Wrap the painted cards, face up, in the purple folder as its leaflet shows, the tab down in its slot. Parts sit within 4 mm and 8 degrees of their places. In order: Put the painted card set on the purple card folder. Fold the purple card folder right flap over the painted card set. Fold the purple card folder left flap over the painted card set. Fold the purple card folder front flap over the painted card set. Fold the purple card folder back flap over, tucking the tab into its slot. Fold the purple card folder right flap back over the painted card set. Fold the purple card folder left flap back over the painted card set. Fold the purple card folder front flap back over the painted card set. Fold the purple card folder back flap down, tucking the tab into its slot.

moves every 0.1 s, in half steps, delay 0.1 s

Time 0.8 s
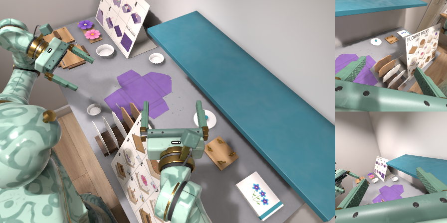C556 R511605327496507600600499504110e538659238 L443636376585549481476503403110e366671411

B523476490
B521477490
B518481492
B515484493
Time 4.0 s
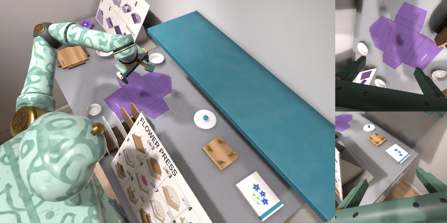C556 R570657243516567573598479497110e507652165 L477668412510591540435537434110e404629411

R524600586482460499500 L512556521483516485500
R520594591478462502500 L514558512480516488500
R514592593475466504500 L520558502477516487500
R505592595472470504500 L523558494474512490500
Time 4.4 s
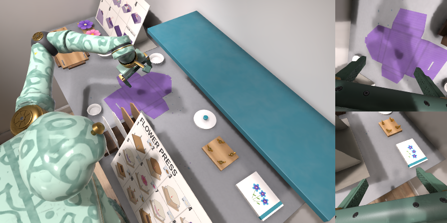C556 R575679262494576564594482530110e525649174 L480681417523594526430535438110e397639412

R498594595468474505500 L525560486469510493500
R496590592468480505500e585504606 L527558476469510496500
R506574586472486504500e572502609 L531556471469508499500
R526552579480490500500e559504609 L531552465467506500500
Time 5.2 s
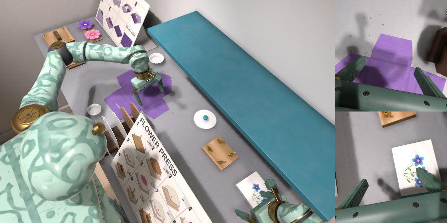C556 R586707296477590536585501553110e555651215 L493705406524595481423507436110e406651414

R553500548 L512520480488500504500
R537500535 L504504492496500501500
R518498519
hold
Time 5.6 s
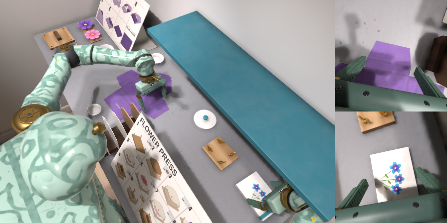C556 R597707305477590536585501553110e558651233 L496709402522594473423500436110e411654414

hold
hold
hold
R500498500
R502504499 L498504501
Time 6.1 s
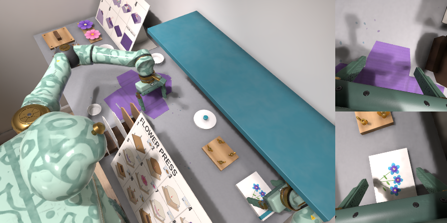C556 R597707305478591536585500553110e559651234 L496709402522594473423500436110e411654414

R502514496500502500500 L501514504
R502522493 L502518503
R501526494 L501516502
R500524497 L500516500
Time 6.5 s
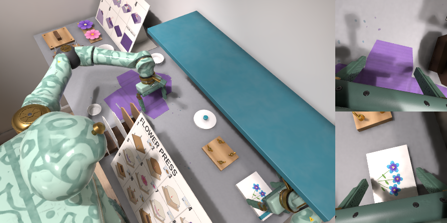C556 R597711304478591536585500552110e558653233 L496712403522594473423500436110e412655414

R500522500 L499514498
R500516500500500500485 L499510498
L500510500
R499500498 L500506500
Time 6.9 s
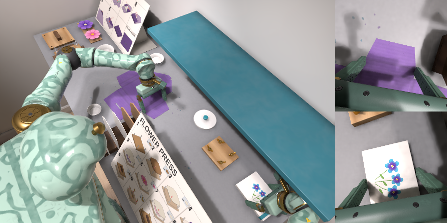C556 R598715304478591536585500552104e558655234 L496715403522594474423500436110e412656414

L499506498
hold
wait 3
R498484497 L492506503498502501500
R488470491 L485506509498506501500
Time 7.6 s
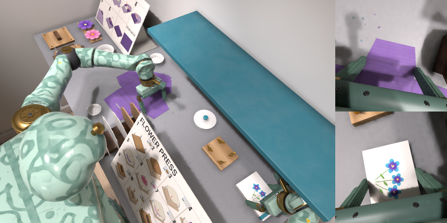C556 R597715304478591536585500552105e558655234 L496715403522594474423501436110e412656414

R466472476 L475506514501508502500
R448482459 L471506515501508502500
R440488453500498500500 L468506515498508501500
R438490452 L465506517498510501500
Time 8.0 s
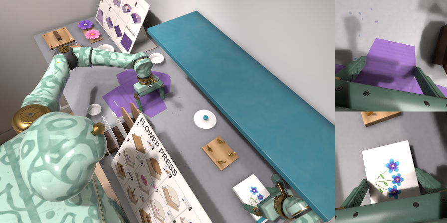C556 R591711299479591536586499552105e557653223 L492715405521594473420501441110e409656414

R439486454500498503500 L462506517500512503500
R437482455500496503500 L458506518501512502500
R437464465 L455506517501512502500
R440444476501496502500 L452506517500514503500
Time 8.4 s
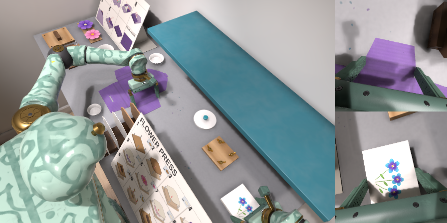C556 R578708289478591536584500554105e552652207 L485715409519594471415501447110e403655414

R449426489501494502500 L451506515500514503500
R457414503498492501500 L450506511501512502500
R460408511498492501500 L449506509501512502500
R460408514498492501500 L449506509500512503500
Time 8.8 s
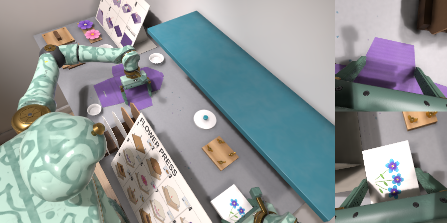C556 R566693286477591535582499557105e549648201 L475715412516594469410501456110e396654413

R458410520500492500500e506466518 L451506505500512503500
R458412528501494502500e507462522 L454506503498510501500
R456416534501494502500 L458506502498508501500
R454422541500492500500 L464506500500506503500
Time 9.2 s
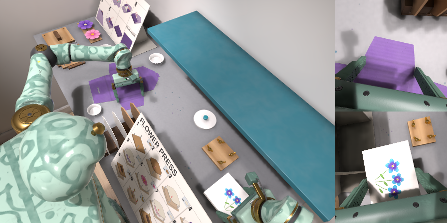C556 R558674290475591534579500561105e550641204 L465715413513594468407501464110e389653411

R454428548500490500500 L479500499
R452430553500492500500 L490490500
R452430553500492500500 L497472500
R452430553501492502500 L502454499500498500495
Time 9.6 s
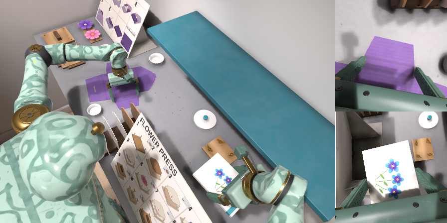C556 R547658300473591531575500566105e553633216 L461714413512594468406500466110e385653410

R453434550501492502500 L517448492501488502500
R456440547502492499500 L532448485502476503489
R465452537 L554456478505462504500
R478466524501498502500 L568466473506450505492e539486510
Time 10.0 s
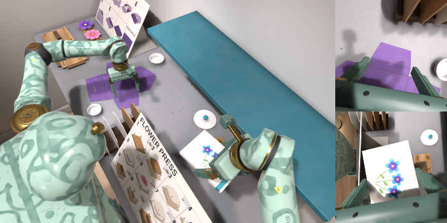C556 R537643312471591530571500570105e554623230 L464704412514594470410499457096e387651411

R490482510501498502500 L569470469506446505500
R497496502 L565474472505450504497
L550480479506460501500
L532486485504472502500
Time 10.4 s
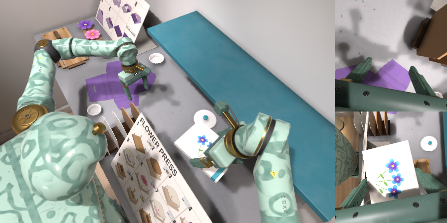C556 R534639315470591530570500571105e553621234 L479697406520596481433499426085e396648413

L515492493
L504496499500496500500
hold
hold
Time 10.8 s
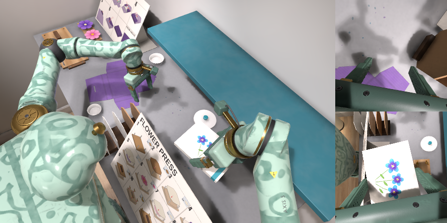C556 R534639315470591530570500571105e553621234 L484695404521597485443500418085e400648414

L499500498
hold
R499498498
hold
L498500497
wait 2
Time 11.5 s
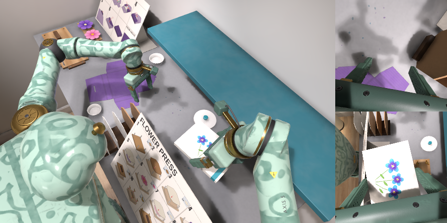C556 R534639315470591530570500571105e553621234 L484695404521597485443500418085e400648414

L500498500
hold
B499504498
B497508495
B496512493
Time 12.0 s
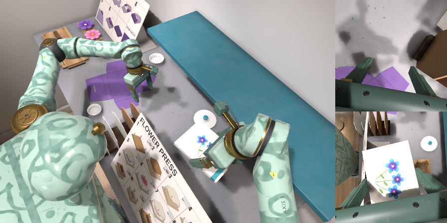C556 R534639315470591530570500571105e552621234 L484695404521597485442500418085e400648414

B494516491
B493520489
B492524487
B491528485
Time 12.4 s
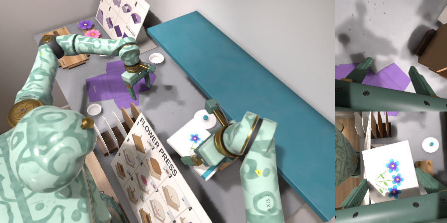C556 R528639316471591531572500569105e545621235 L481695407520597484440500420085e398648419

B489532483
B488535481
B487538480
B486541478
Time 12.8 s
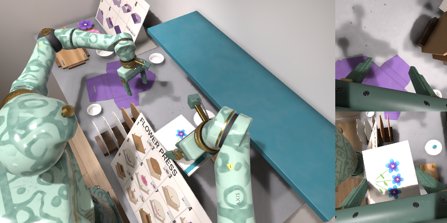C556 R518639319472591532576500565105e531621237 L476695413520597483436500423085e394648428

B486543476
B485546475
B484549474
B483551472
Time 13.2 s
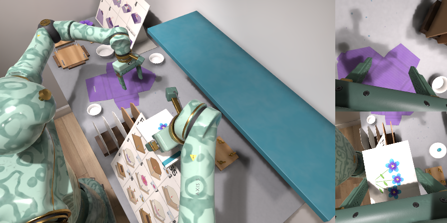C556 R504639324475591534581500559105e512621241 L470695420518597482430500428085e389648442

B483552472
B483553471
B482554470
B482555470
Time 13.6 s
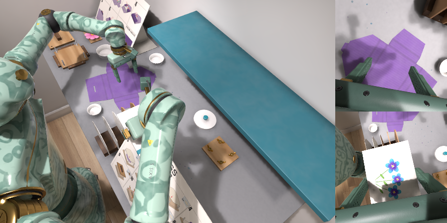C556 R489639332478591536586500551105e490621247 L463695430517597480424500435085e385648458

B482556470
B482555470
B482556470
B482555471
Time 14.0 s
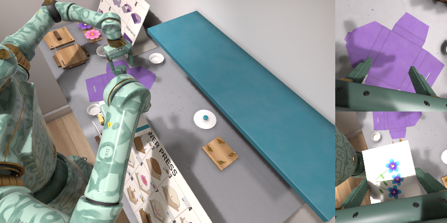C556 R474639340482591538590500543105e467621256 L457695441515597479418500442085e382648476

B482554471
B483553471
B484551472
B484548474
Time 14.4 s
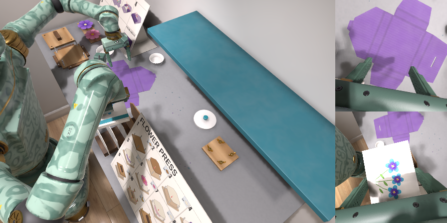C556 R460639351485591540594500535105e445621268 L452695452513597477413500450085e380648494

B484546475
B485545475
B486542477
B487539479
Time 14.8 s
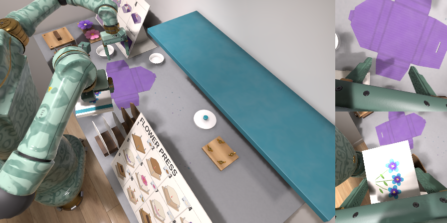C556 R448638360488591541596500527105e427621279 L449695462511597476410500457085e380648510

B488536481
B489532482
B490528484
B492525487
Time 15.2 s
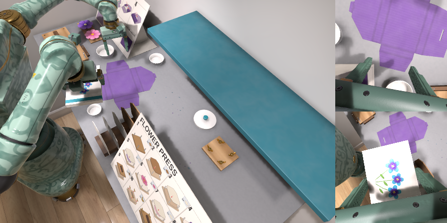C556 R440639368491591541598500522105e413621288 L447695470510597476407500462085e381648522

B493522489
B494518490
B495513493
B497509495
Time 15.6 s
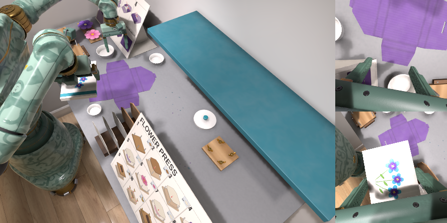C556 R436639373492591541598500519105e406621295 L446695474509597475406500465085e382648529

B498505497
hold
hold
hold
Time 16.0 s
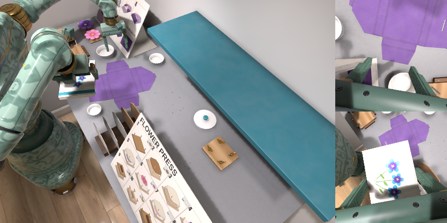C556 R435639374492591542598500518105e404621296 L445695475509597475406500466085e382648531

hold
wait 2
R501510514500498500500 L496506498500500500503
R506524531 L492512496500500500506
R512542551500496500500 L489516496
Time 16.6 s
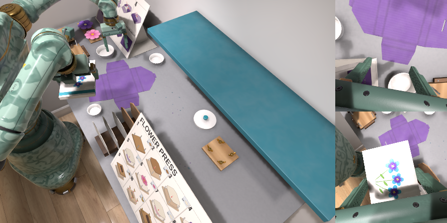C556 R435640375492591542598500518105e404621297 L445696475509597476406500466088e382648531

R514554567502494499500 L489516496500500500503
R516562579502492499500 L489514496
R517566583500492500500 L491514495500500500504
R518568585500494500500 L492516496
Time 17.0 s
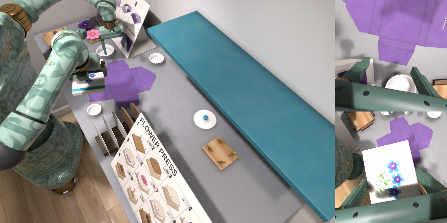C556 R439651389490591541597500523105e412626306 L443700474508597476406500466094e381649532

R518570585502494499500 L490516497499500498503
R518568585502492499500 L489514496
R518568585502492499500 L491510495
R518568582502494499500 L495506496
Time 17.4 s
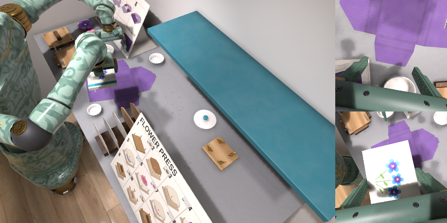C556 R443667408487591540596501528105e421633321 L441703473509596475406500466101e380651532

R517570578502494499500
R518568569502494499500
R518568559
R517570548500498497500
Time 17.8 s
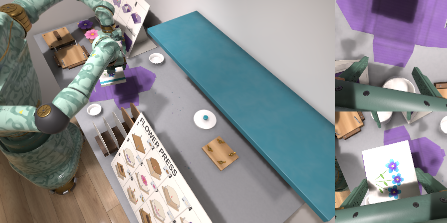C556 R447683425485591539594501533105e425641338 L441704472509596475406500466101e380651532

R518570539
R517568535502500499500
R515566529
R513554523
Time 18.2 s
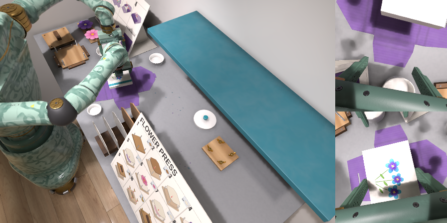C556 R451699434485591539594501534105e425650349 L441704472509596475406500466101e380651532

R509536515
R505518506
hold
hold
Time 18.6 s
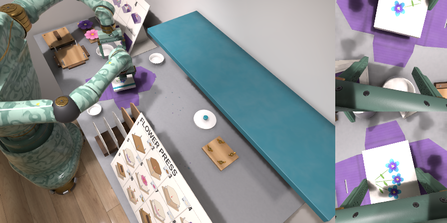C556 R453708438485591540594500534105e424655354 L441704472509596475406500466101e380651532

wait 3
R500496500 L498498501
hold
R497496500
hold
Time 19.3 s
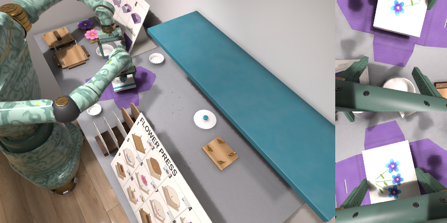C556 R453708438486591540594500534105e424655354 L441704473509596475406500466101e380651533

hold
R496510498
R493522498
R493526498
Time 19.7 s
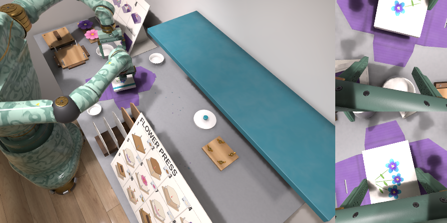C556 R453709438486591540594500534105e424655354 L441704473509596475406500466101e380651533

R494522499
R497518500
R497514500500502500510
hold
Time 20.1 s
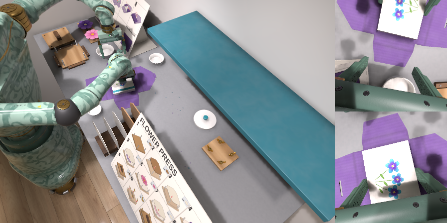C556 R452714438486591540594500534105e424658353 L441704473509596475406500466101e380651533

R499500498
hold
hold
hold
R499484498 L503502488500500500497
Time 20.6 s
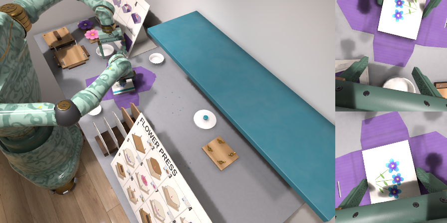C556 R452715438486591540594500533110e424659353 L441704473509596475406500466101e380651533

R501470494499500498497 L506506478499500498493
R511474469495500496500 L508508474
R520488438489500496495 L509508473497500500497
R529500417485500497500 L509510473497500500500
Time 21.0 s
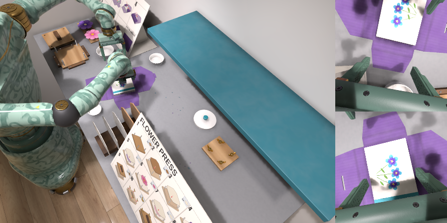C556 R454711433487592537594499533103e425656351 L442706468509596474406500466090e383652531

R533506406481500495476 L509510473497500500497
R526506403477500493500 L509508473496500498500
R521506403471500489460 L508508474498500497497
R510506406465500487460 L507508477499500498500
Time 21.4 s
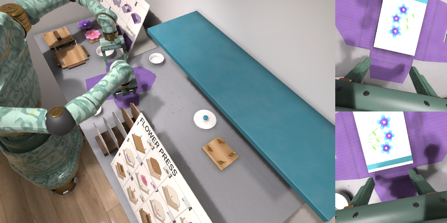C556 R460712412492597522594500533064e425651340 L445708462510595472406500466084e387653528

R500504412462500487460 L506508478497500500500
R497502431466500489461 L505504486
R497500454474500492500
R496500475486500495500
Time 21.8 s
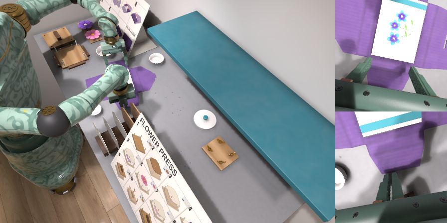C556 R461713395501600498594500533000e425643335 L446709458510595471406500466085e390655526

hold
hold
R500498500498500501500
hold
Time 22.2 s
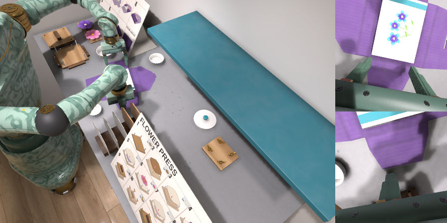C556 R461713393503600494594500533000e425641335 L446709458510595471406500466085e390655526

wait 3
R498500501
hold
R498500501
hold
hold
R502508499 L497510500
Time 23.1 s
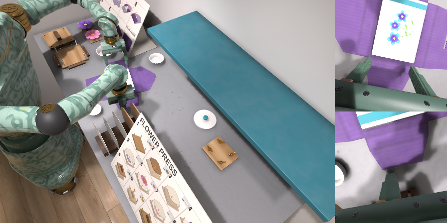C556 R461713393502600493594500533000e425641336 L446709458510595471406500466085e390655526

R502516499 L496522498
R501518502 L499524498
R499514506 L500518500
R498508507 L497512500
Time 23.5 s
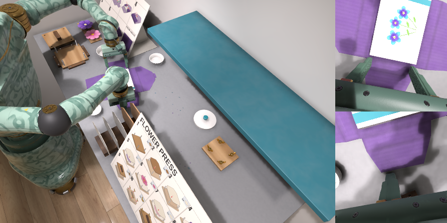C556 R461717394502600493594500533000e425643336 L446714458510595471406500466085e390656526

R496504508 L497508500
R494504512 L500506500
R494504512
hold
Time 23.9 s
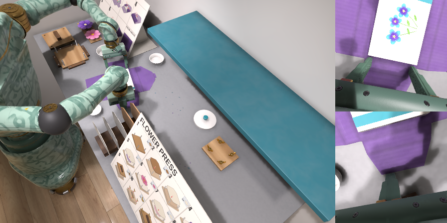C556 R460717395502600493594500533000e425644337 L446715458511595471406500466084e390657526

R498504507
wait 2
R498502504
R498498504
R498496504 L500504500
R498492504
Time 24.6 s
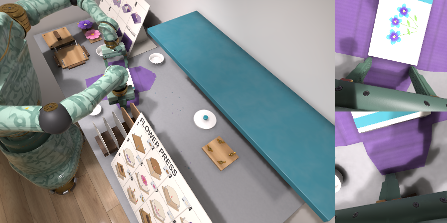C556 R460717395502600493594500533000e425644338 L446715458511595471406500466084e390657526

R498484504
R498478507
R497474510
R495474514
